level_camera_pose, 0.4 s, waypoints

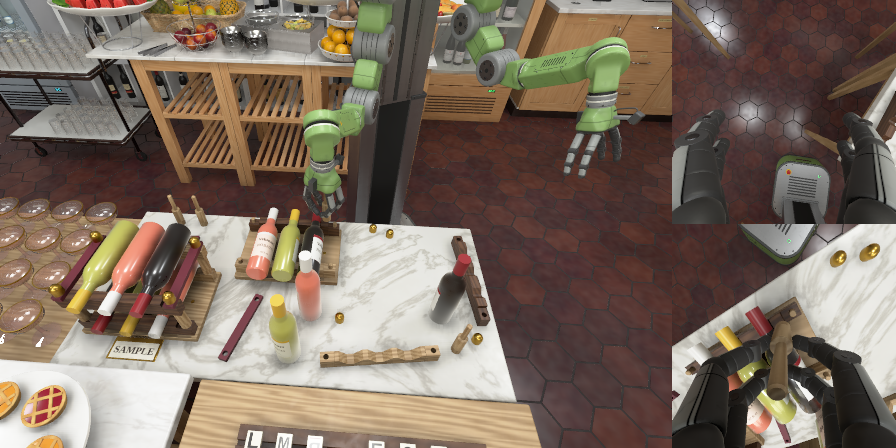R -34 662 683, -1 100 1, 84 2 -54, 19, tips 19 -20 146, 18 15 146, -18 7 143, -18 -6 143. L 680 542 733, 19 92 -36, -87 -1 -49, 126, tips 18 74 147, 18 -74 147, -18 -74 147, -18 74 147. Base. Camera 809, 0 73 69, 100 0 0
R492665421499600501584502446019t500500500i500500500m500500500r500500500 L670636433519592464413499451126t500500500i500500500m500500500r500500500 B500500500

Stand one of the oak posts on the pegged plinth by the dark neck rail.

R496668420499600501583502444004t500507498i501491497m500498500r500501499
